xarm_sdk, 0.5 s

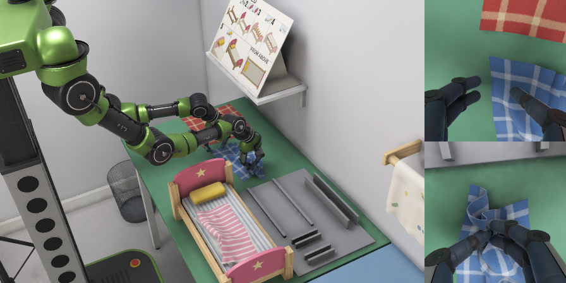R 669 -71 25, -3 0 -100, -100 -1 3, 0, tips 0 -15 142, 12 1 143, -12 -1 144. L 592 91 36, -7 0 -100, 100 1 -7, 39, tips 0 29 145, 12 -28 146, -12 -28 146. Base. Camera 28 -1399 1292, 27 74 -61, 91 -40 -8
right.set_servo_cartesian([668.9, -71.2, 24.6, 178.5, 0.0, -89.2])
right.set_gripper_position(0)
right.move_thumb(0.0, -15.0, 142.4)
right.move_index(11.5, 1.4, 142.8)
right.move_middle(-11.5, -1.3, 144.1)
left.set_servo_cartesian([591.8, 91.0, 35.8, -176.1, 0.1, 90.7])
left.set_gripper_position(265)
left.move_thumb(0.0, 28.8, 145.2)
left.move_index(11.5, -27.6, 146.1)
left.move_middle(-11.5, -27.5, 146.2)
base.move(0.0, 0.0, 0.0)

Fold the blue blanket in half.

right.set_servo_cartesian([673.5, -73.3, 11.8, 178.7, 0.0, -89.2])
right.move_thumb(0.0, 0.5, 135.4)
right.move_index(11.5, -6.8, 138.5)
right.move_middle(-11.5, -13.7, 137.5)
left.set_servo_cartesian([574.6, 91.0, 27.5, -175.2, 0.1, 90.7])
left.set_gripper_position(264)
left.move_thumb(0.0, 29.1, 145.3)
left.move_index(11.5, -27.4, 146.1)
